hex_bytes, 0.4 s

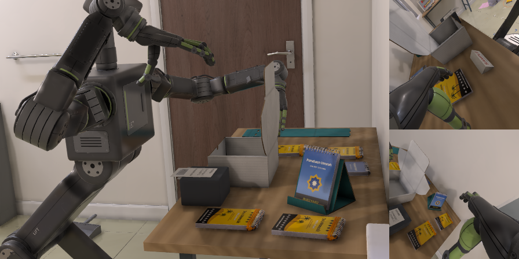R -53 174 1258, 20 98 3, 96 -20 18, 96, tips 15 -36 106, 21 130 107, 4 130 108, -13 131 104, -30 124 84. L 240 473 1890, -1 100 1, 24 0 97, 96, tips 15 18 120, 21 -111 121, 4 -112 122, -13 -113 119, -28 -110 98. Base. Camera 539, -2 23 97, 100 7 0

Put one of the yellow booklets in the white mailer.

8027FC7FE80080080000080080080080080080080080080080080080080080080068561477D800800800000800800800800800800800800800800800800800800800804800800
